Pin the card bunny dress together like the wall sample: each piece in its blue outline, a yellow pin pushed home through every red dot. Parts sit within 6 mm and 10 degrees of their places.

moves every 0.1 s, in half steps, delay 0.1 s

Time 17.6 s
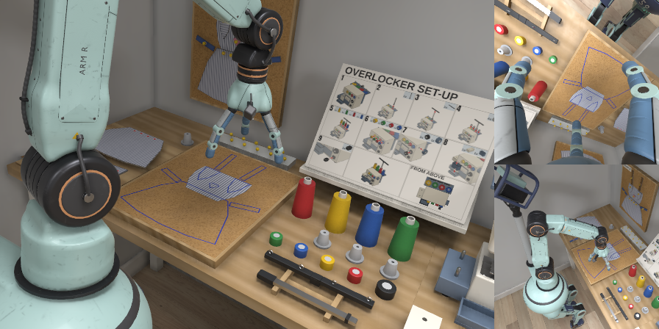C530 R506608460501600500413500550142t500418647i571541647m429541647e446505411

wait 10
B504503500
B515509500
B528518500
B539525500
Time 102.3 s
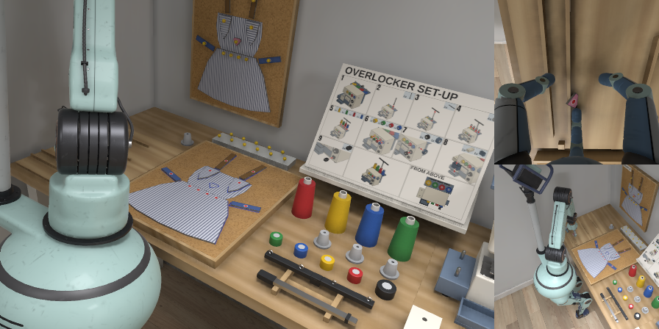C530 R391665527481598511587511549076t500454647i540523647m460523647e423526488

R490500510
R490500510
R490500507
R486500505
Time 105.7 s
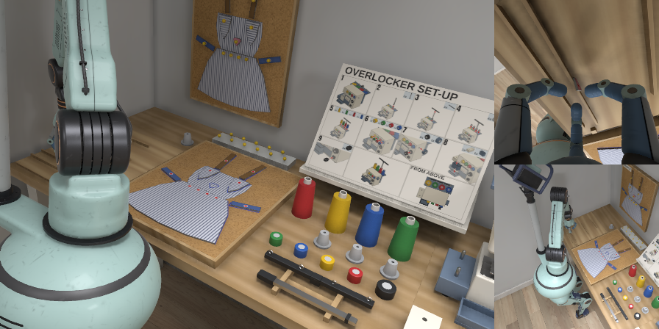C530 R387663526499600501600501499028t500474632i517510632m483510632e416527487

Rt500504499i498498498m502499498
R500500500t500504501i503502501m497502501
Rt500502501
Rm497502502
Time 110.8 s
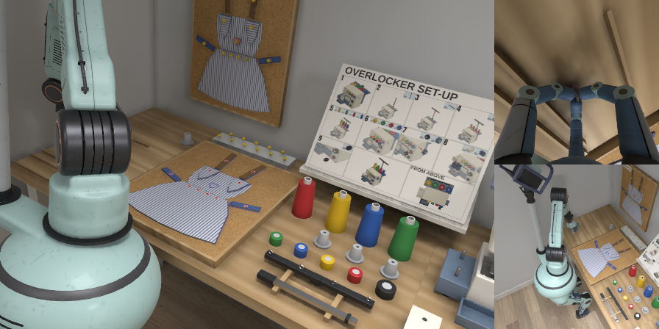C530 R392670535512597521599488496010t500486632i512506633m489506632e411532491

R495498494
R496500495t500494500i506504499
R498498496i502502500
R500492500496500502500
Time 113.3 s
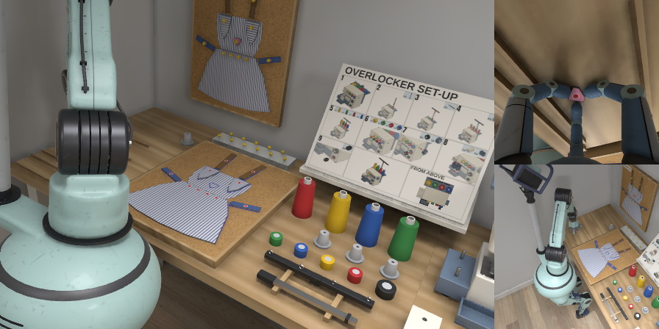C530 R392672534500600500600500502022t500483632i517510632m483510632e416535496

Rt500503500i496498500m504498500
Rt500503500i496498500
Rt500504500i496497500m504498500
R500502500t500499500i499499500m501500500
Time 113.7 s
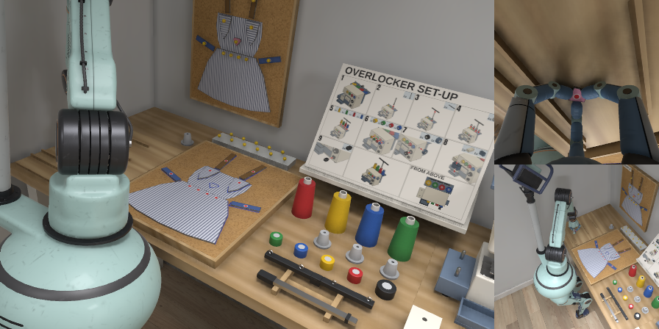C530 R392672534500600500600500502016t500485633i514508633m486508633e416535496

Rt500501498i497498497m504498497
Rt500502497i496497496m504497496
R500500500i496498497m504497497
R500488500
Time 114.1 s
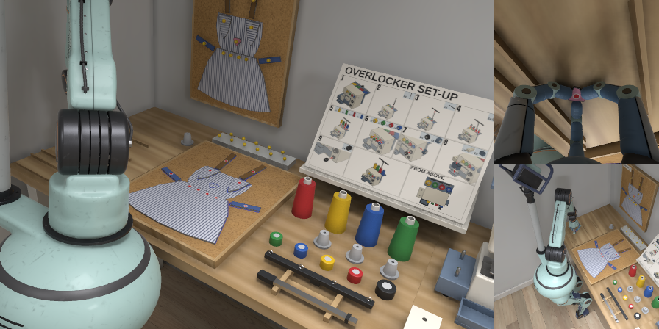C530 R392672534500600500600500502015t500484632i514508632m486507632e416535496

R500474500m504499498
R500468500
R500470500
R498482499
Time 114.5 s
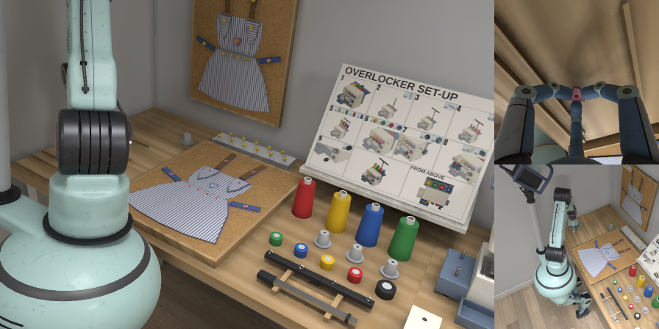C530 R392666535500600500600500502015t500485632i514508632m486507632e418531492

hold
R500500500
hold
R502498501
R510482497
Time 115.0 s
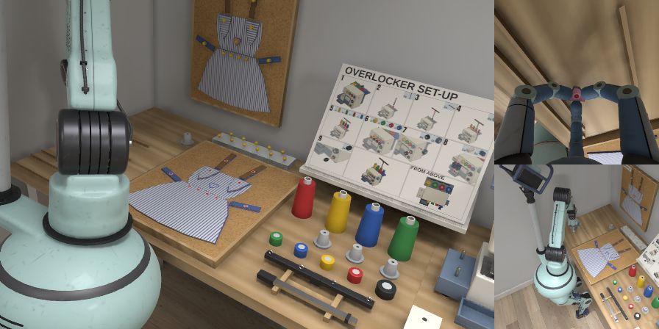C530 R392665534500600500600500502015t500485632i514508632m486507632e418531492

R525468494
R557470486
R584482479
R598492477500502500500
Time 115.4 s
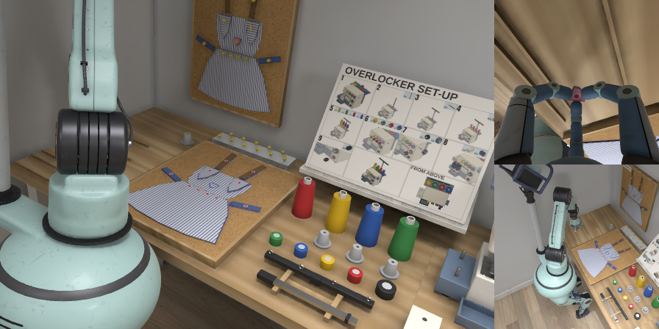C530 R403659532500600500600500502015t500485632i514508632m486507632e425525487

R601498477
R602500475
R605500475
R604500474498502499500
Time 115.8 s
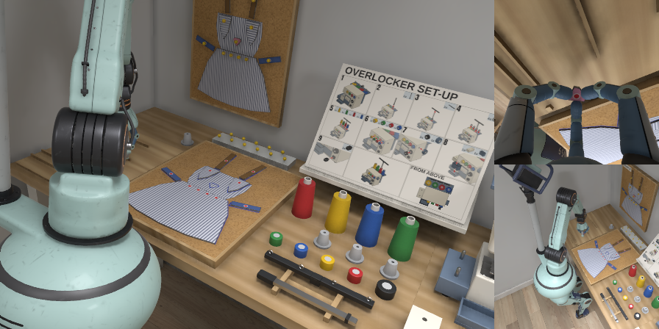C530 R426659527499600500600501501015t500485632i514508632m486507632e437521483

R602500475
R601500477501502498500
R602500475
R602500475
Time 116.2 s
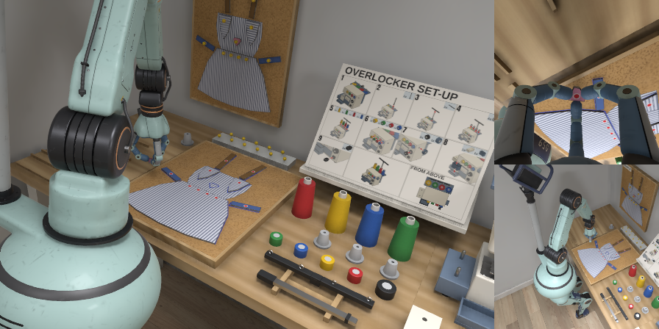C530 R449659521499600501600501500015t500485632i514508632m486507632e447520479

R601502477498502499500
R601502477
R604502477
R602508475
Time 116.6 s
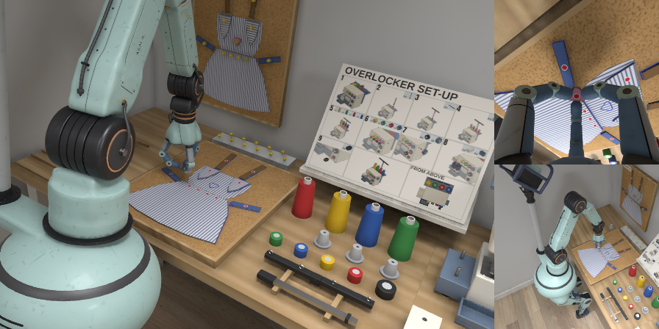C530 R471659516499600500600501499015t500485632i514508632m486507632e457520477

R594518479501502498500
R572524485
R546526490
R522518494
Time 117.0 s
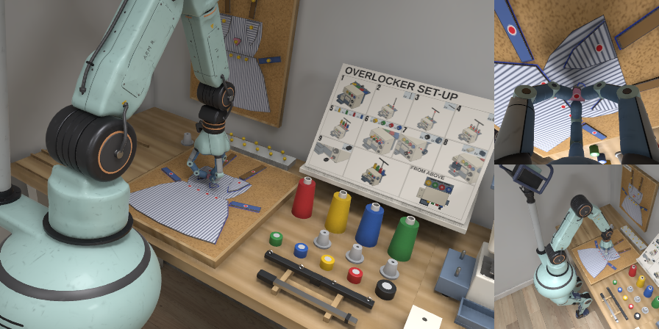C530 R487664512499600501600501498015t500485632i514508632m486507632e466524478

R506506499498500499500
R500500500
hold
hold
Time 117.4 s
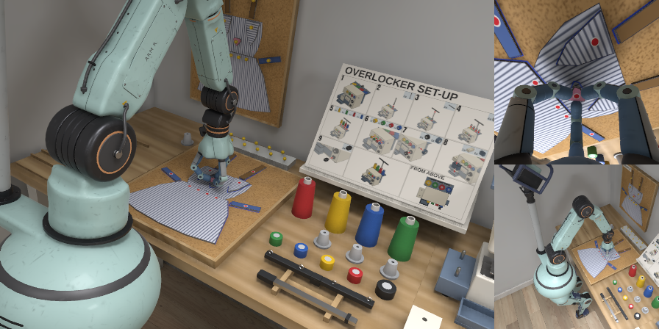C530 R488665512500600500600500498015t500485632i514508632m486507632e466525478

R500506500
R500512500
R500516500
R500516500
hold
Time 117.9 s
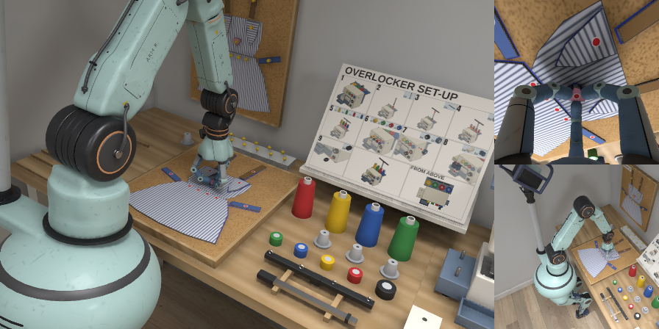C530 R488667512500600500600500498015t500485632i514508632m486507632e468527480

Rt500502499i497498498m503499498
Rt500501500i499499500m501500500
Rt500499500i501501500m499501500
Rt500496500i503502500m497502500
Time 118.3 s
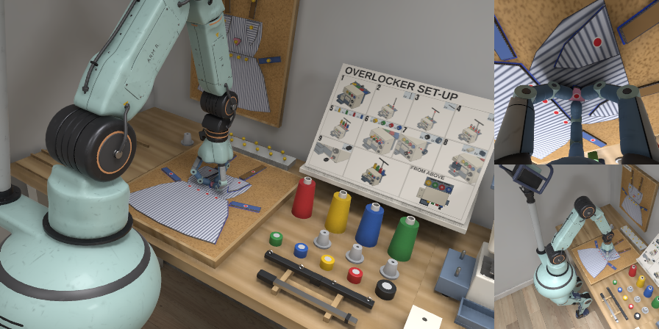C530 R488668512500600500600500498015t500485632i514508632m486508632e468527481

Rt500495500i504502500m496502500
Ri504502500m496502500
Rt500497500
hold
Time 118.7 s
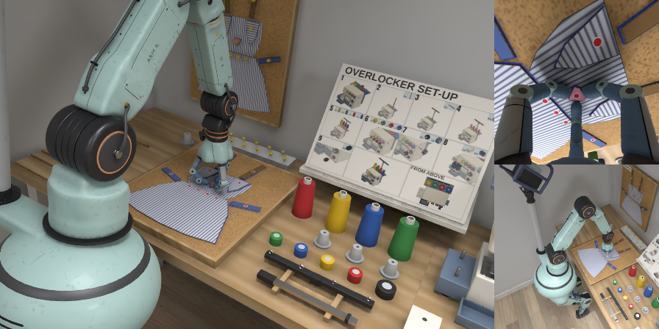C530 R488668512500600500600500498024t500480632i517510632m482510632e468527481

R500496500m499501501
R502478501t500500501
R502456504
R506436512500494500500
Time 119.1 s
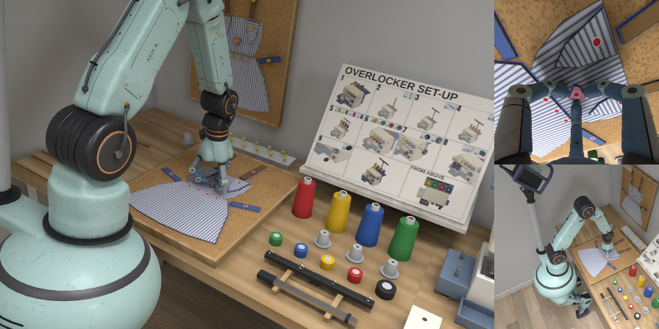C530 R488665512500600500600500498027t500479632i518510632m481511633e466524478

R508430519500486500500
R510450523500478500500
R510478523500470500500
R510494523500466500500
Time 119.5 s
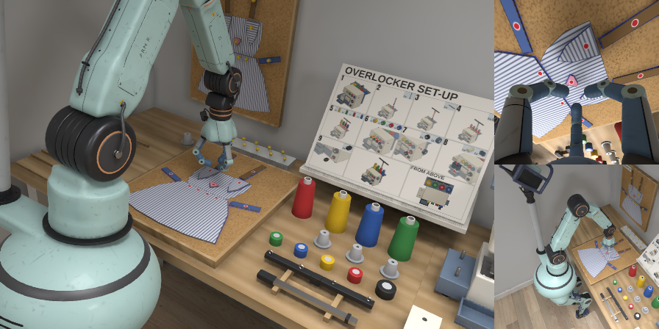C530 R490653516500600500599500511026t500479633i518510632m481511633e462520473

R510500523500464500500
R509504522500464500500
R509504522500466500500
R508502516500472500500
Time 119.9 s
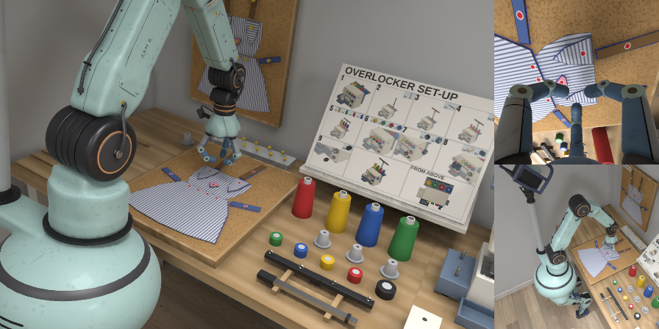C530 R492653521500600500593500537026t500479633i518510632m481511633e464522476

R506502512500480500500
R502502507500490500500
R500500503
hold
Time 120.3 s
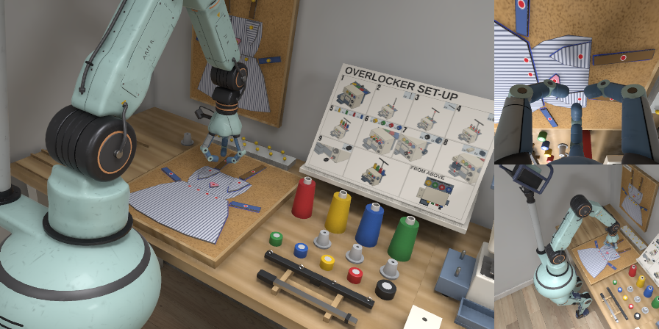C530 R493653523500600500588500548026t500479633i518510632m481511633e464523477

hold
Rt500499500i501500501
Rt500493506i506504507m494504506
Rt500474514i522513515m478513514
Rt500458515i538522515m463522515
Rt500449508i544526508m456525508
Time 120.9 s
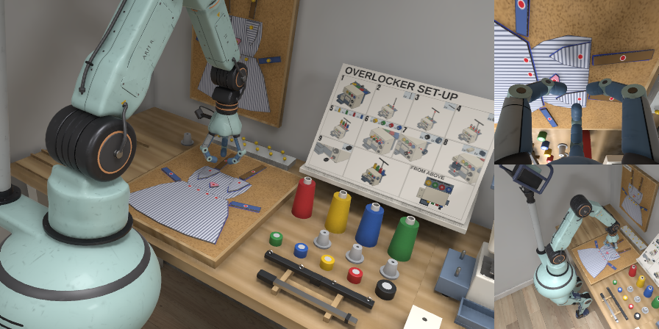C530 R493653523500600500588500548055t500464643i530518643m470518643e464523477

Ri531518501m469518501
Rt500479497i519511497m481511497
hold
Rm496502499
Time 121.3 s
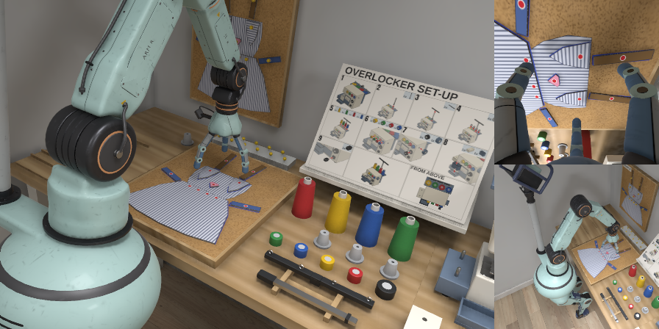C530 R493653523500600500588500548142t500419647i569540647m432540647e464523477

hold
Rt500503500i497498500m503498500
R504500508500496500500t500515500i490494500m511494500
R510500520502492501500t500513500i490494500
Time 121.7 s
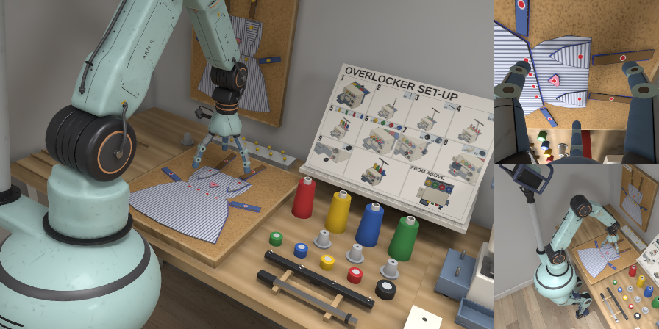C530 R493653523500600500588500548142t500420647i569540647m431540647e464523477

R512502527503490500500t500510500i491495500m510494500
R514502528501488498500t500506500i491495500m510494500
R514502528501488498500i491494500m510494500
R512500530501488498500t500505500i491494500m510494500
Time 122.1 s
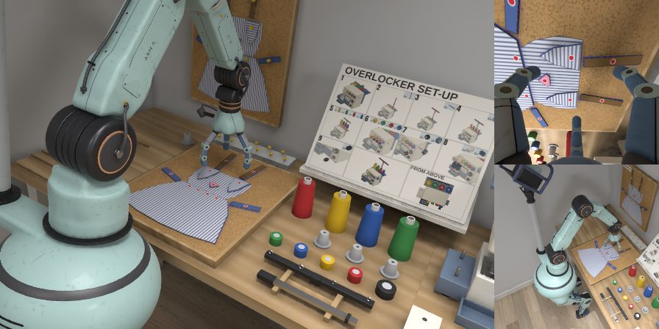C530 R496653529501600501583499555114t500434647i556533647m445532647e466525480

R512500530501490498500t500506500i491495500m510494500
R512500530503490500500t500507500i490495500m510494500
R514500528503490500500t500508500i490495500m510494500
R514502528501488498500t500508500i490494500m510494500
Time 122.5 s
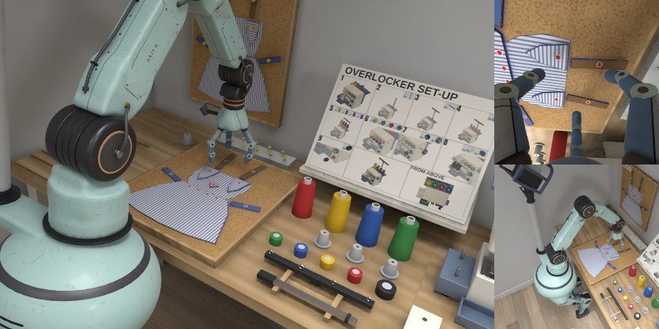C530 R499653536501600502579498562092t500441647i545526647m456525647e467528483

R512502530501488498500t500509500i490494500m510494500
R512500530501488498500t500508500i490494500m511494500
R514500528501488498500t500509500i489494500m511494500
R512502530504490498500t500511500i489494500m511494500
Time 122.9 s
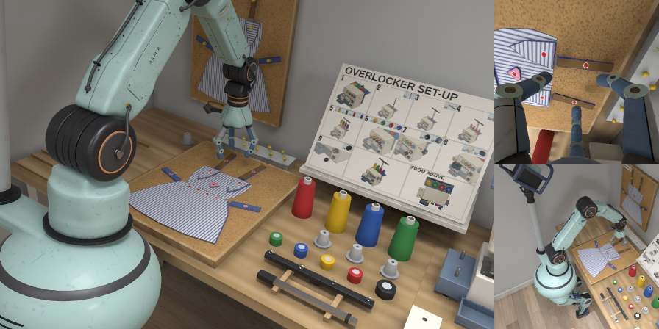C530 R502653542502600503573497569067t500451647i534520647m468518647e468532486

R512502530504490498500t500512500i489493500m511494500
R512502530501488498500t500513500i489493500m511494500
R514500528501488498500t500513500i490494500m505497500
R514500528501490498500t500513499i494497499m505497499
